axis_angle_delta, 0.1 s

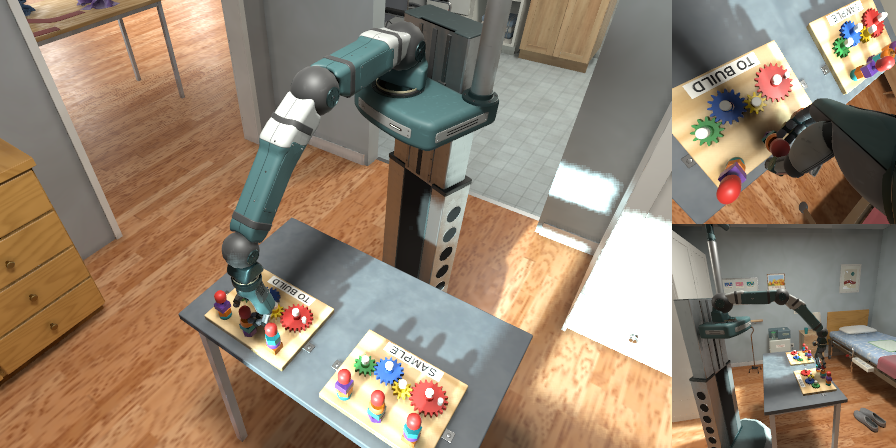R 640 152 103, 34 -50 -80, -44 67 -60, 35, tips 16 22 125, 21 71 126, 4 71 125. Base. Camera 852 863 1020, -42 -61 -67, -82 57 -2

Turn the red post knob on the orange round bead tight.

position: 0.0 -0.2 0.1; rotation: -0.01 0.02 1.00 30.6; gripper: 3.5; thumb: 0.0 0.1 0.0; index: 0.0 0.0 0.0; middle: 0.0 0.1 0.0
base: 0.0 0.0 0.0
